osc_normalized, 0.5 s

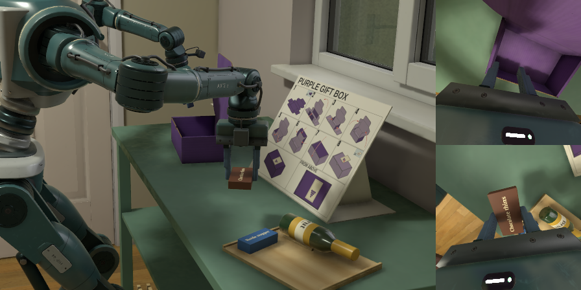R 408 -376 116, 0 -1 -100, 89 -45 1, 50. L 481 259 140, 25 0 -97, -1 -100 0, 40. Base. Camera -110 -1621 581, 33 90 -28, 94 -34 2

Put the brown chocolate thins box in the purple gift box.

[0.000, 0.000, 0.000, 0.000, 0.000, 0.000, 0.15, 0.000, 0.000, 0.000, 0.000, 0.000, 0.000, 0.28, -0.007, 0.161, 0.003]
